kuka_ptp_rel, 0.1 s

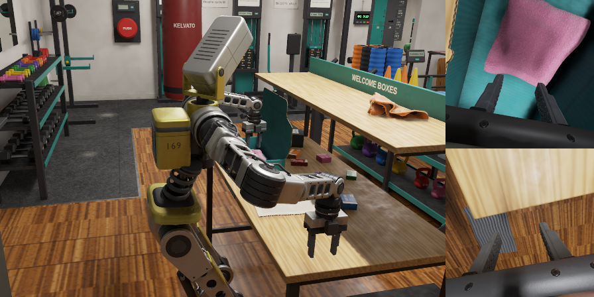R joints 59 89 -78 121 -100 75 -57, 316 -384 82, 0 0 -100, 100 0 0, 59. L joints 73 81 -85 83 89 -78 -77, 394 523 93, 0 0 -100, 98 19 0, 50. Torso joints 385. Base. Camera -219 -1322 750, 23 92 -33, 97 -24 2

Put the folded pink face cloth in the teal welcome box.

R: PTP_REL {A1 0.01, A2 -0.06, A3 0.01, A4 -0.05, A5 0.00, A6 0.04, A7 0.01}
L: PTP_REL {A1 -1.32, A2 -1.36, A3 -0.51, A4 -1.51, A5 0.17, A6 1.45, A7 -2.34}
